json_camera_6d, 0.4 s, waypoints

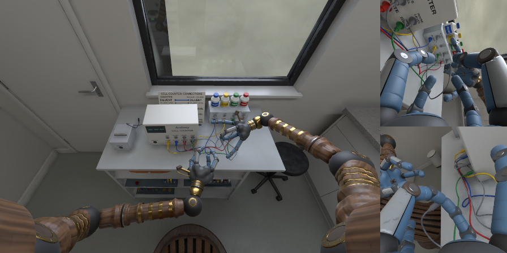R 181 71 917, -91 40 15, 31 38 87, 0, tips 0 -8 163, 118 0 176, 0 7 163, -118 0 176. L 83 149 841, 25 -66 71, -44 -73 -52, 56, tips 0 38 178, 37 0 178, 0 -38 179, -38 0 179. Base. Head 0 50. Camera 1756, 0 -64 -77
{"right": {"position": [0.181, 0.071, 0.917], "rotation": [-0.288, -0.835, 0.469, 0.312, 0.381, 0.870], "gripper": 0.000, "thumb": [0.000, -0.008, 0.163], "index": [0.118, 0.000, 0.176], "middle": [0.000, 0.007, 0.163], "ring": [-0.118, 0.000, 0.176]}, "left": {"position": [0.083, 0.149, 0.841], "rotation": [-0.861, 0.180, 0.476, -0.440, -0.732, -0.520], "gripper": 0.056, "thumb": [0.000, 0.038, 0.178], "index": [0.037, 0.000, 0.178], "middle": [0.000, -0.038, 0.179], "ring": [-0.038, 0.000, 0.179]}, "base": [0.000, 0.000, 0.000], "head": [0.001, 0.874]}

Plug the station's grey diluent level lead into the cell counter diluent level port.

{"right": {"position": [0.133, 0.060, 0.947], "rotation": [-0.225, -0.761, 0.608, 0.213, 0.571, 0.793], "gripper": 0.000, "thumb": [0.000, 0.003, 0.153], "index": [0.123, 0.000, 0.173], "middle": [0.000, -0.012, 0.146], "ring": [-0.123, 0.000, 0.173]}, "left": {"position": [0.098, 0.154, 0.863], "rotation": [-0.721, 0.290, 0.629, -0.642, -0.621, -0.450], "gripper": 0.056, "thumb": [0.000, 0.037, 0.178], "index": [0.037, 0.000, 0.178], "middle": [0.000, -0.038, 0.179], "ring": [-0.039, 0.000, 0.178]}, "base": [0.000, 0.000, 0.000], "head": [0.002, 0.874]}
